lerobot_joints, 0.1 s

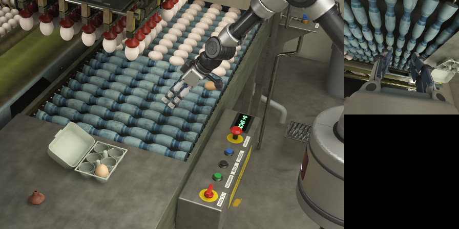R joints 4 41 107 34 1 -37, 631 -44 126, 53 -3 -85, 2 100 -3, 58. Torso joints 236. Camera 161 1491 1177, 24 -78 -58, -94 -34 8
{"j1.pos": 4.3, "j2.pos": 40.6, "j3.pos": 106.7, "j4.pos": 33.7, "j5.pos": 0.6, "j6.pos": -37.3, "grip.pos": 48, "t1.pos": 236.4}

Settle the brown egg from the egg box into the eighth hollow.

{"j1.pos": -3.7, "j2.pos": 39.8, "j3.pos": 109.0, "j4.pos": 39.3, "j5.pos": -7.3, "j6.pos": -37.0, "grip.pos": 48, "t1.pos": 236.4}
